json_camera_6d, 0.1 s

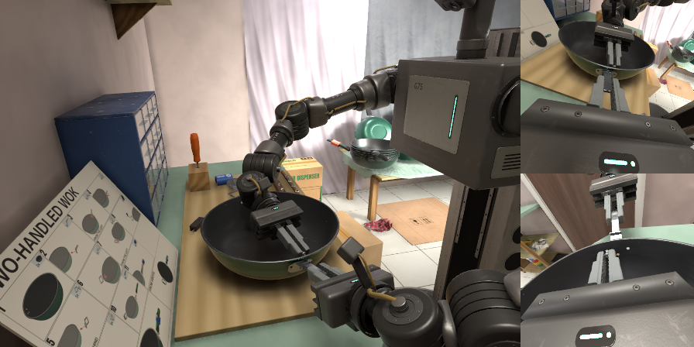R 81 156 651, 48 55 -68, -87 22 -44, 7. L 102 171 552, -34 -4 94, 93 -18 33, 13. Base. Camera 475, -5 -93 -36
{"right": {"position": [0.081, 0.156, 0.651], "rotation": [0.091, -0.805, -0.586, -0.873, 0.218, -0.435], "gripper": 0.007}, "left": {"position": [0.102, 0.171, 0.552], "rotation": [-0.157, -0.983, -0.095, 0.928, -0.180, 0.326], "gripper": 0.013}, "base": [0.000, 0.000, 0.000]}

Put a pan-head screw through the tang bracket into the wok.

{"right": {"position": [0.083, 0.158, 0.648], "rotation": [0.091, -0.805, -0.586, -0.873, 0.218, -0.435], "gripper": 0.000}, "left": {"position": [0.102, 0.171, 0.552], "rotation": [-0.157, -0.983, -0.095, 0.928, -0.180, 0.326], "gripper": 0.000}, "base": [0.000, 0.000, 0.000]}
